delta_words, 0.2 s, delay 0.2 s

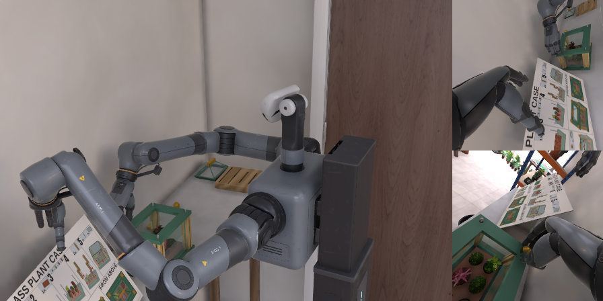R -330 846 1425, 0 100 0, -39 0 -92, 14, tips 16 31 123, 25 60 125, 6 63 125, -13 40 61. L -421 682 1122, 0 100 1, 37 1 -93, 96, tips 17 13 122, 29 -106 123, 6 -107 125, -18 -107 121. Camera 1015, -1 39 92, 100 3 0

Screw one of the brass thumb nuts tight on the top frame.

R down 1 cw 12 close 14t505537482i498480491m500480490r500501496 L right 0
